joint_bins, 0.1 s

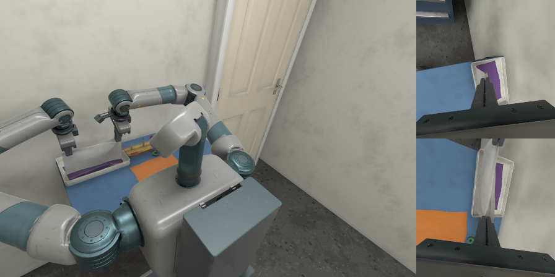R joints 103 15 -85 108 -98 95 2, 590 17 991, 38 0 -93, 93 1 38, 2. L joints 98 47 -78 121 83 -96 -17, 589 219 990, 37 0 -93, 93 0 37, 2. Torso joints 586. Base. Camera -258 259 1620, 59 -57 -57, -62 -77 14

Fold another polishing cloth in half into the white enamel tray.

127 127 126 120 123 125 121 9 126 126 127 120 122 131 122 0 128 128 128 128
